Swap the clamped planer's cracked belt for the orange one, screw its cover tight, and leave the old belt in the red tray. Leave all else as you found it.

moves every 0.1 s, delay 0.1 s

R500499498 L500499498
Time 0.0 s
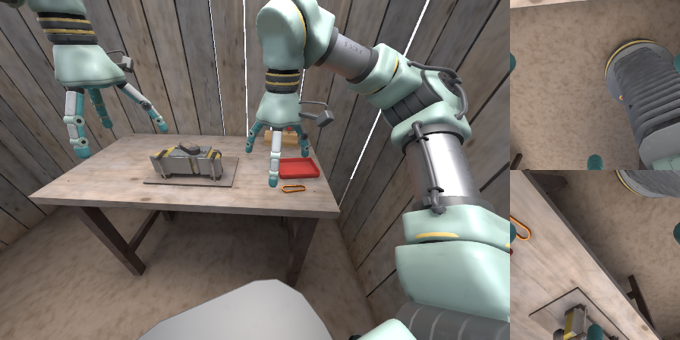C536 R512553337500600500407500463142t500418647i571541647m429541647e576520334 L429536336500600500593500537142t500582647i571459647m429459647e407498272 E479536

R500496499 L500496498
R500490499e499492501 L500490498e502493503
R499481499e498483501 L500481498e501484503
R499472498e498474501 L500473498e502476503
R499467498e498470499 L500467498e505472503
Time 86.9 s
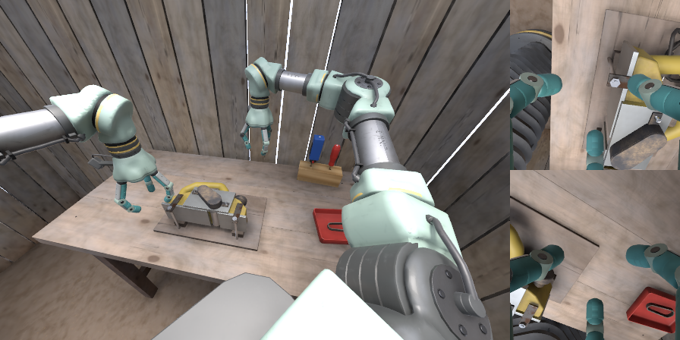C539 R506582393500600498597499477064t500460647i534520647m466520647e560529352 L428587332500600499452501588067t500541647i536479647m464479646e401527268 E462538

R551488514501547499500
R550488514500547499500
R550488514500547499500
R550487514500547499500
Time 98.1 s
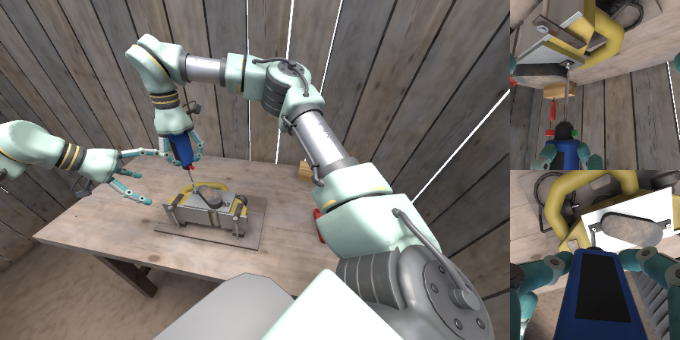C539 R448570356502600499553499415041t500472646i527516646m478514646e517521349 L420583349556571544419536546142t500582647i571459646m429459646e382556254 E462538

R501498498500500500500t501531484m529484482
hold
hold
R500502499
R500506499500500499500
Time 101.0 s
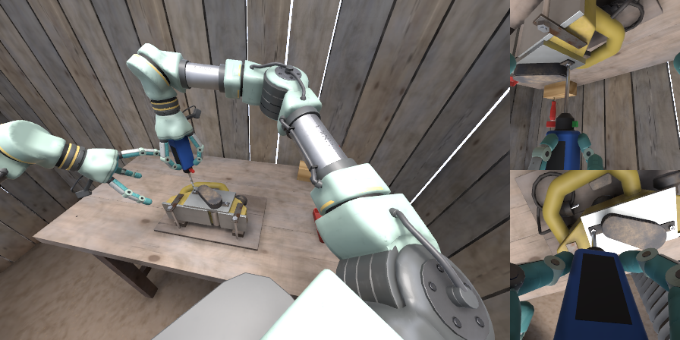C539 R447573356502600500553499415040t500472646i526517646m478514645e515523350 L419582349556571544419536546142t500582647i571459646m429459646e382556255 E462538

R501509499
hold
R501509499
hold
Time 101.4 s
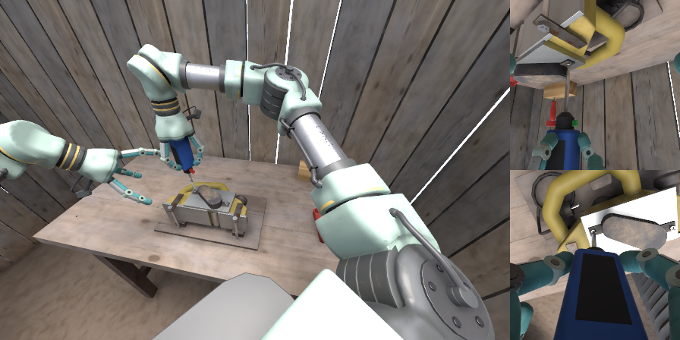C539 R447574356502600500553499415040t500472646i526517646m478514645e516524350 L419582349556571544419536546142t500582647i571459646m429459646e382556255 E462538

hold
hold
hold
hold
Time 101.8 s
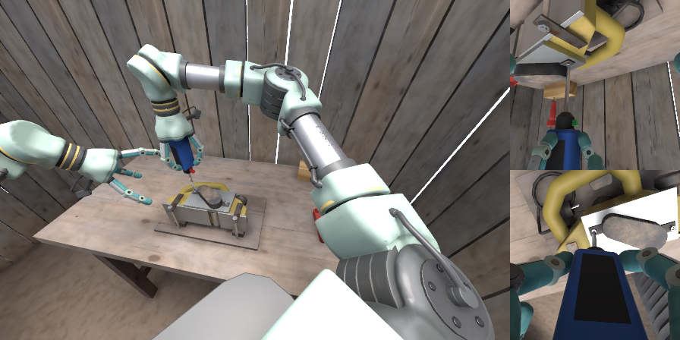C539 R447574356502600500554499416040t500472646i527516646m479514645e515524350 L419582349556571544419536546142t500582647i571459646m429459646e382556255 E462538

hold
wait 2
R503509500
hold
hold
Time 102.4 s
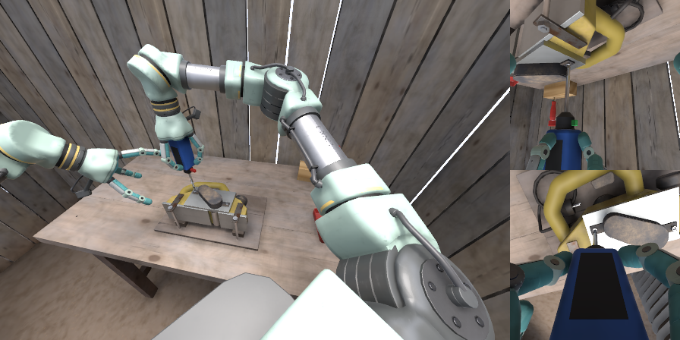C539 R447574356501600500555499416040t500472646i530513646m483516645e516524350 L420582349556571544419536546142t500582647i571459646m429459646e382556255 E462538

R503503500499498499500
R503498500499494499500
R503495500499491499500
R503492499499491499500
R504485498500492499500
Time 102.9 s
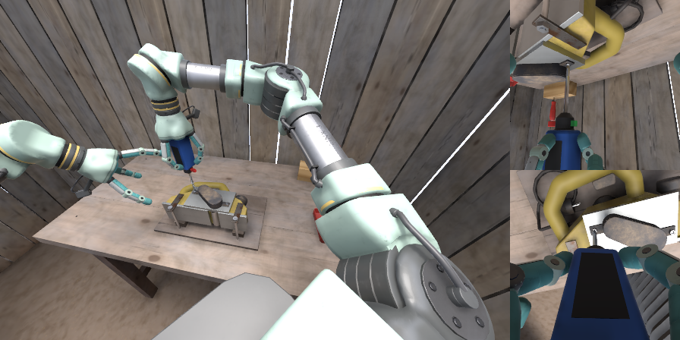C539 R447573356502600500560499420040t500472646i529515646m481515645e516523349 L420583349556571544419536546142t500582647i571459646m429459646e382556254 E462538

R507479495
R518476489500500500500
R532479482500504500500i461478476m530480477
R545485477500507500500
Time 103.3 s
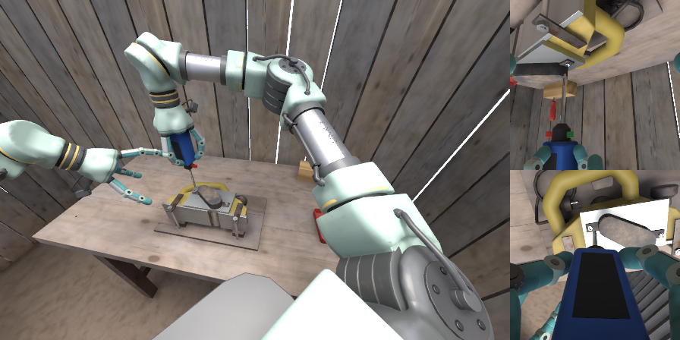C539 R450568355503600499565498424040t500472646i529515646m481515645e518520348 L420582349556571544419536546142t500582647i571459646m429459646e382556254 E462538

R553493474500509499500
R554500474500509500500
R550506475500509500500
R538511480
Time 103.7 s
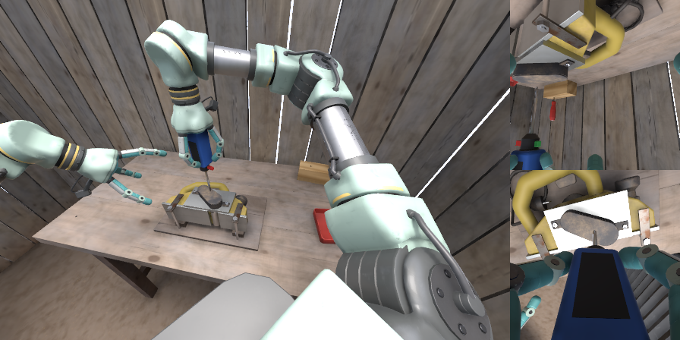C539 R466565347502600500558498418040t500472646i529515646m482515645e534519351 L420582349556571544419536546142t500582647i571459646m429459646e382556254 E462538

R524514486499504499500i461477475m531480476
R511510493
hold
R501499498
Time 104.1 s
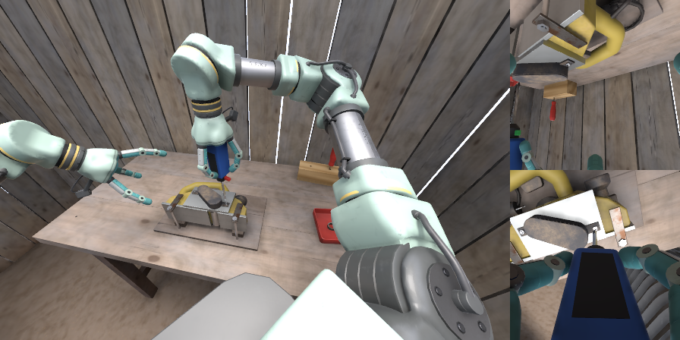C539 R476570342502600499553498415040t500472646i529514646m482516645e543523353 L419582349556571544419536546142t500582647i571459646m429459646e382556254 E462538

hold
hold
R500499498
R501503498501499501500
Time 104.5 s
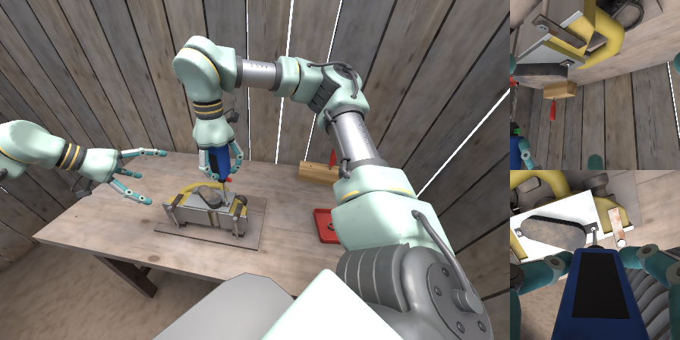C539 R476570342503600499553497415040t500472646i529514646m482516645e543523353 L420582349556571544419536546142t500582647i571459646m429459646e382556254 E462538

R502508498
R502511499501499501500
R502512499t500530484i462477475m531481476
R502514498
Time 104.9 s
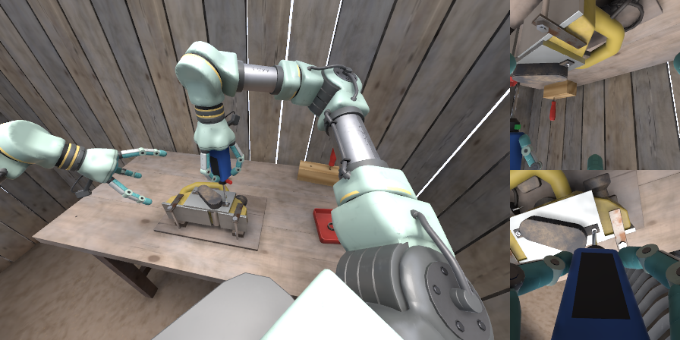C539 R477572342501600500554499416040t500472646i529514646m482516645e544525353 L420582349556571544419536546142t500582647i571459646m429459646e382556254 E462538

R501513499i460480475m529478477
R501511500
R501509500499500499500
R501508500
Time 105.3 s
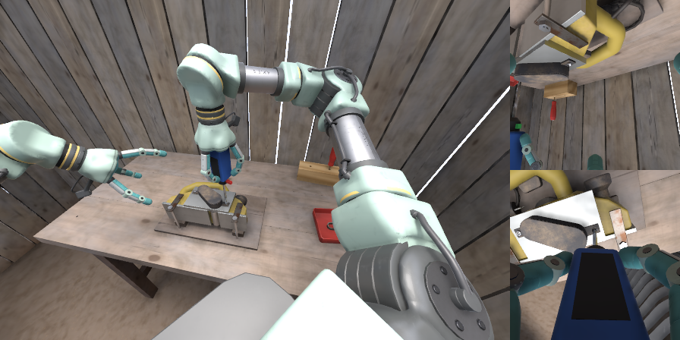C538 R476573343501600501554500416040t500472646i529515646m482515645e544525355 L419582350556571544419536546142t500582647i571459646m429459646e382556255 E462538

hold
hold
hold
hold
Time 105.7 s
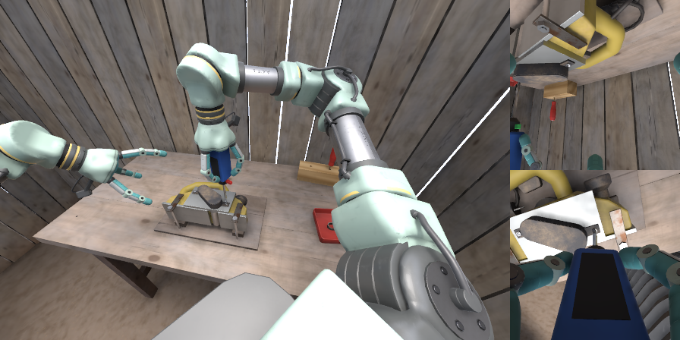C539 R476573343501600500554500416040t500472646i529515646m482515645e544525354 L419583349556571544419536546142t500582647i571459646m429459646e382556255 E462538

hold
hold
R501508499
hold
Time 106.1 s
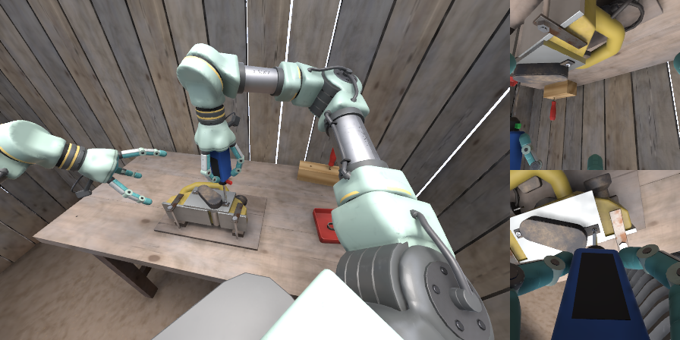C539 R476573342501600500554500416040t500472646i529515646m482515645e544525354 L419582349556571544419536546142t500582647i571459646m429459646e382556255 E462538

hold
hold
hold
hold
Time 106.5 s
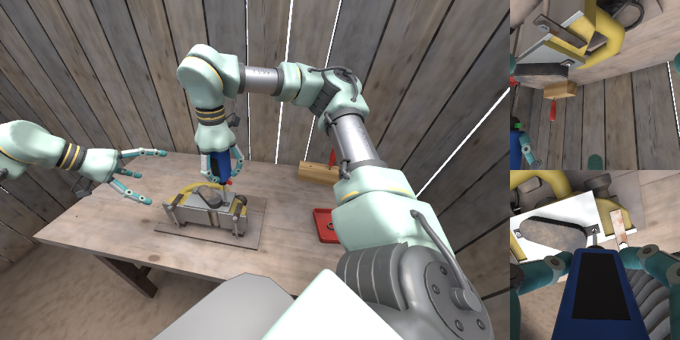C539 R476573342501600501554500416040t500472646i529515646m482515645e544525354 L419582349556571544419536546142t500582647i571459646m429459646e382556255 E462538

R501508499
hold
hold
hold
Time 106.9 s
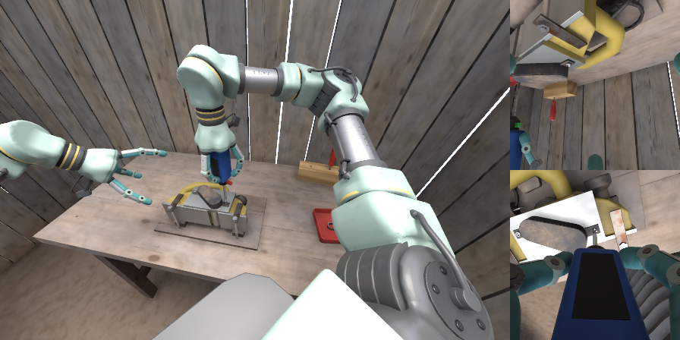C539 R476573342501600500554500416040t500472646i529515646m482515645e544525354 L419582349556571544419536546142t500582647i571459646m429459646e382556255 E462538

hold
R501508499
hold
hold
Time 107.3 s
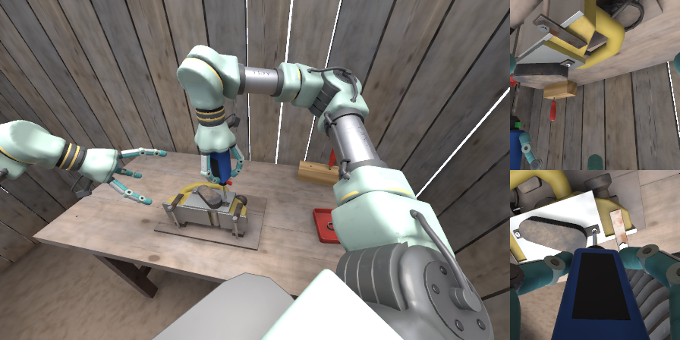C539 R476573342501600501554500416040t500472646i529515646m482515645e544525354 L419582349556571544419536546142t500582647i571459646m429459646e382556255 E462538

hold
hold
R502508500
hold
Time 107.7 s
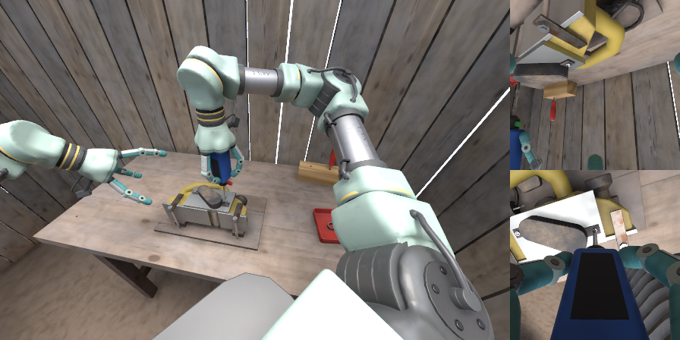C539 R476574342501600501555500416040t500472646i530514646m483516645e544526354 L419582349556571544419536546142t500582647i571459646m429459646e382556255 E462538

hold
R502502500499498499500
R502496499499493499500
R502493499500490499500
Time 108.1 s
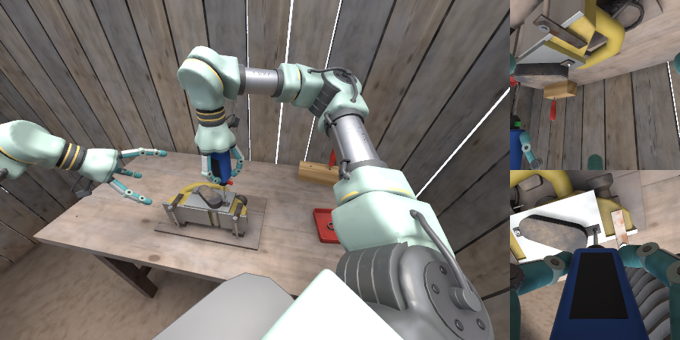C539 R476574343501600500556500417040t500472646i530513646m483516645e544526354 L419582349556571544419536546142t500582647i571459646m429459646e382556255 E462538

R502489499500489500500
R505478500
R510470504500497500500i461478476m530479477
R523470515500506500500
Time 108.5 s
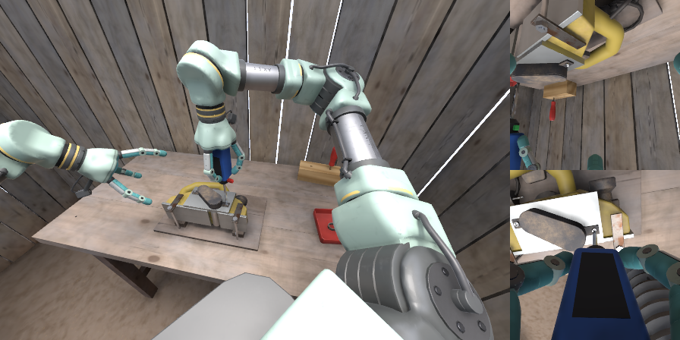C539 R477571342501600500566499424040t500472646i529515646m482515645e545523352 L420583349556571544419536546142t500582647i571459646m429459646e382556254 E462538

R536477528500514500500
R548489537500523500500
R553499541501527500500
R554507541501528500500
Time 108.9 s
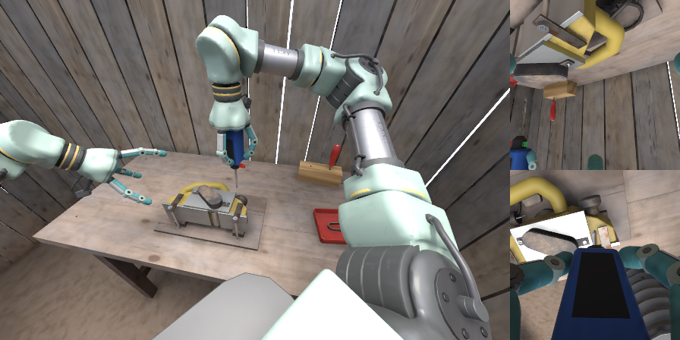C539 R487563351501600500555499417040t500472646i530514646m482515645e556520351 L420582349556571544419536546142t500582647i571459646m429459646e382556254 E462538

R553511541501527500500
R552513540500526499500
R552514540500525499500m530480477
R552514540500524499500
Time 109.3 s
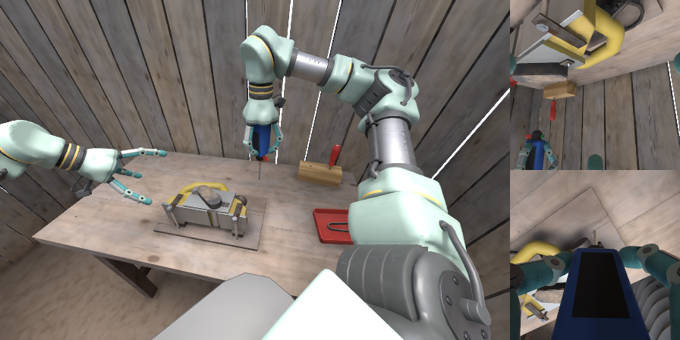C539 R505567365500600500526500403040t500472646i530514646m482515645e571526348 L419582349556571544419536546142t500582647i571459646m429459646e382556254 E462538

R552514540501524500500i461477475
R552514540501524500500
R552514540501525499500
R552514540500525499500
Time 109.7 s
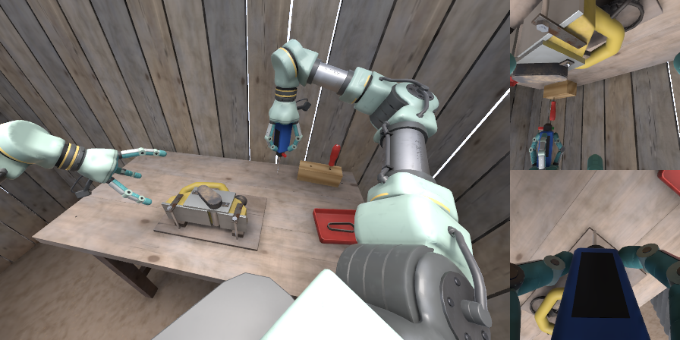C539 R523573380500600499497499400040t500472646i530514646m482516645e582532345 L419582349556571544419536546142t500582647i571459646m429459646e382556254 E462538

R552513540500524499500
R552513540501524500500m530481476
R552513540501524499500
R552514540501525499500
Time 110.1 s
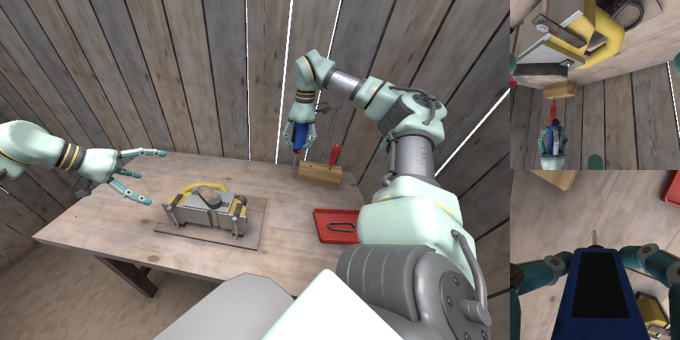C539 R541578394500600499468499405040t500472646i530514646m482516645e587536343 L419582349556571544419536546142t500582647i571459646m429459646e381556254 E462538

R551514539501524499500
R547512536501522499500
R540510530501519499500
R526505519501512500500
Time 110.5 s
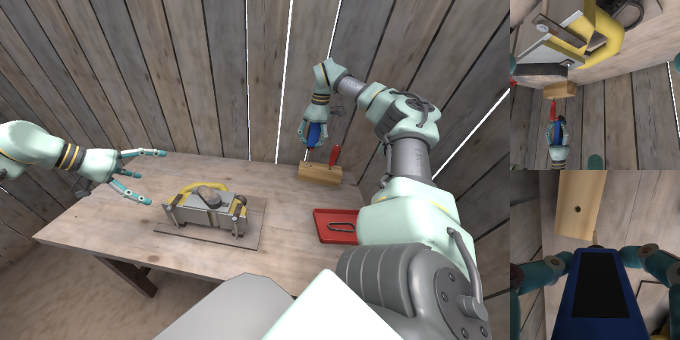C539 R559584408500600498442499418040t500472646i530514646m482516645e585538345 L419582349556571544419536546142t500582647i571459646m429459646e381556254 E462538

R511500508501506500500
R502497501
Ri462476475m531481477
hold
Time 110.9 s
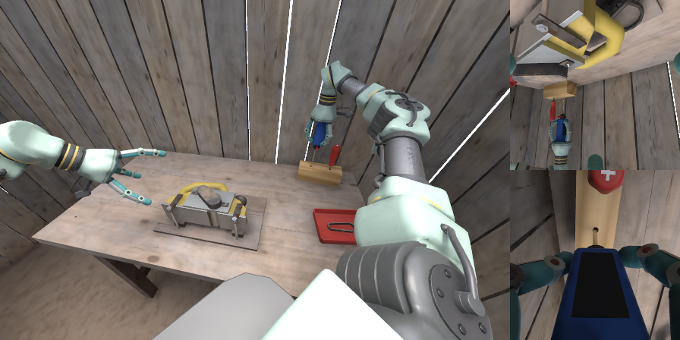C539 R565586414500600499434499425040t500472646i530514646m482516645e582539346 L419582349556571544419536546142t500582647i571459646m429459646e381556254 E462538

R499499498
R498507498500501500500
R498516498499502500500
R499525498
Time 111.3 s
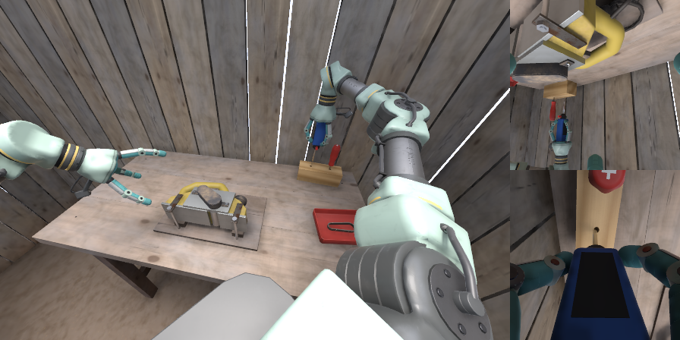C539 R565587414500600499434499425040t500472646i530514646m483516645e582539346 L419582349556571544419536546142t500582647i571459646m429459646e381556254 E462538

R499529498500502500500
R499529498
R500527497
R500521498
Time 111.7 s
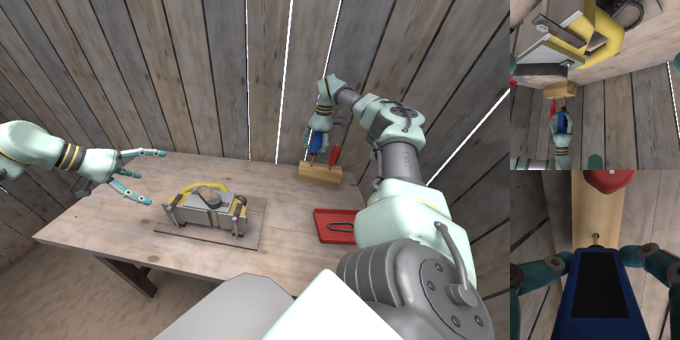C539 R565597414500600498432499427040t500472646i530514646m483516645e583544347 L419582349556571544419536546142t500582647i571459646m429459646e381556254 E462538

R500516498t500523489i469481484m524486484
R500508498t500508497i489493497m509495496
Rt500499500i500500501m499500500
Rt500498500i501501500m498501500
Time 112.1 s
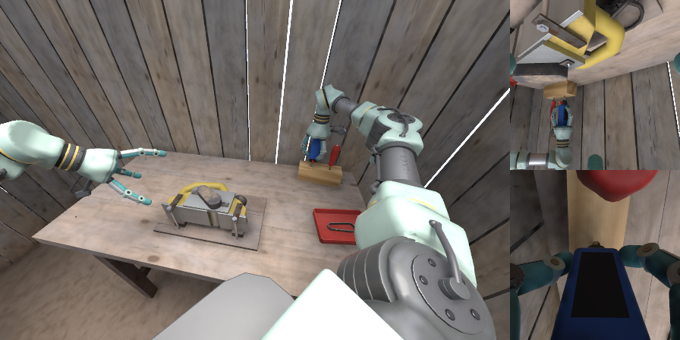C539 R565604414500600498432499427042t500472646i531514646m483517645e584547346 L419582349556571544419536546142t500582647i571459646m429459646e381556254 E462538

Rt500497500i502501500m498501500
Rt500497500i502501500m497502500
Rt500491500i506505500m488504501
Ri505506500m487503501
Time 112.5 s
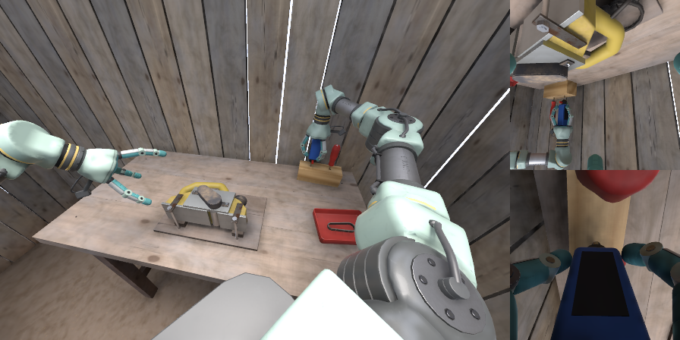C539 R565604414500600498432499427049t500467646i534516647m479518646e584547347 L419582349556571544419536546142t500582647i571459646m429459646e381556254 E462538

Ri502504500
Ri498501500m494500500
hold
hold
hold
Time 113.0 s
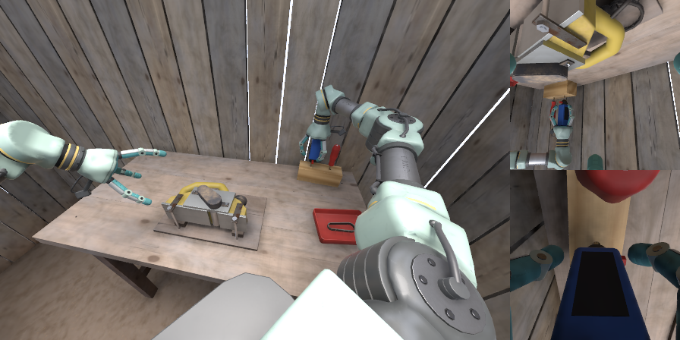C539 R565604414500600498432499427064t500460646i535520647m466520646e584547347 L419582349556571544419536546142t500582647i571459646m429459646e381556254 E462538

hold
R499498498
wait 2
R499487498 L499490495
R500474498 L497482491
R500458498 L496474488
R500448497 L496472487
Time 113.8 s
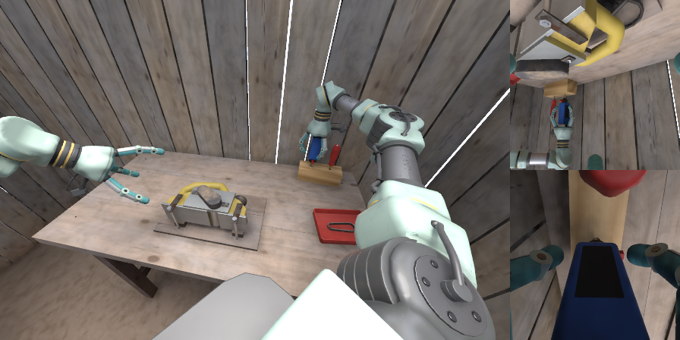C539 R565600414500600498432499427064t500460646i535520647m466520646e584546346 L419579347556571544419536546142t500582647i571459646m429459646e381554253 E462538

R500442497 L495471487
R499439498t500495500i503502499m496502500 L496472488
R500440498t500487500i510506499m488506500 L496473488
R499443498i510506500 L497476489
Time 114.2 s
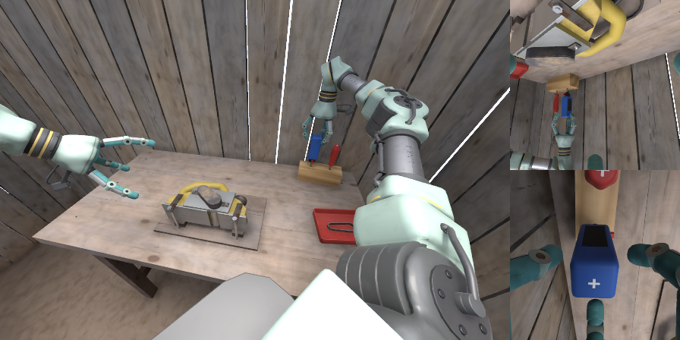C539 R565581414500600499432499427068t500458646i536521647m464521646e581537347 L417570344556571544419536546142t500582647i571459646m429459646e379549251 E462538

R500453498 L497483492
R499464497
R500478497
hold
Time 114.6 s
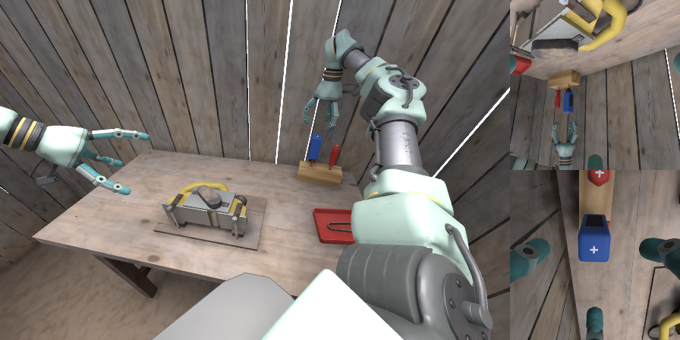C539 R565565414500600499432499427089t500448646i545526647m454526646e574527348 L416565342556571544419536546142t500582647i571459646m429459646e379546249 E462538

R500496498
hold
hold
hold
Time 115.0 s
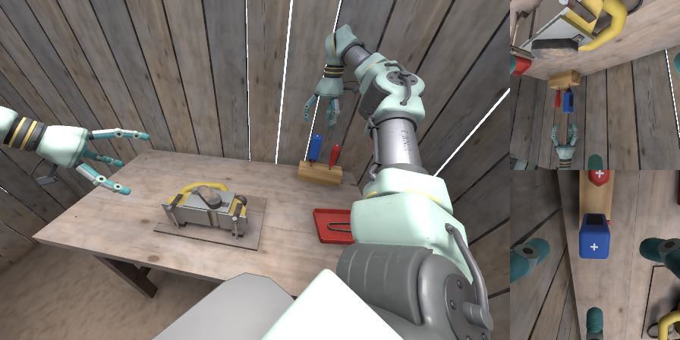C539 R565564414500600498432499427089t500447646i545526647m454526646e572526347 L416565342556571544419536546142t500582647i571459646m429459646e379546249 E462538

hold
hold
hold
hold
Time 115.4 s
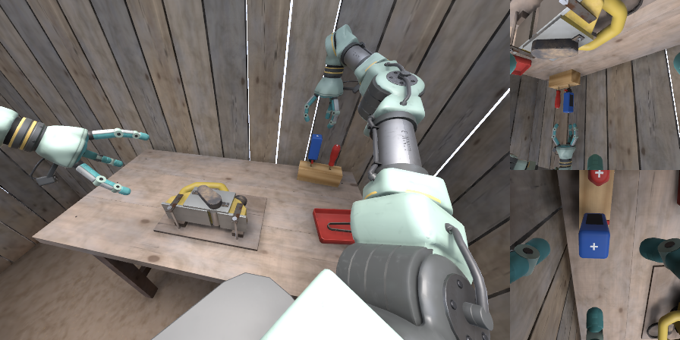C539 R565564414500600498432499427089t500447646i545526647m454526646e572526347 L416565342556571544419536546142t500582647i571459646m429459646e379546249 E462538

hold
hold
hold
hold
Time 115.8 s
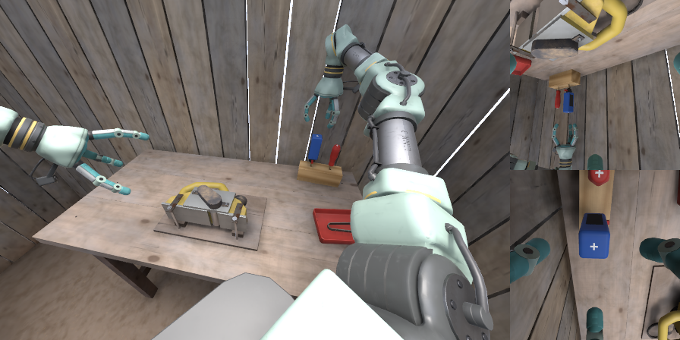C539 R565564414500600498432499427089t500447646i545526647m454526646e572526347 L416565342556571544419536546142t500582647i571459646m429459646e379546249 E462538

done
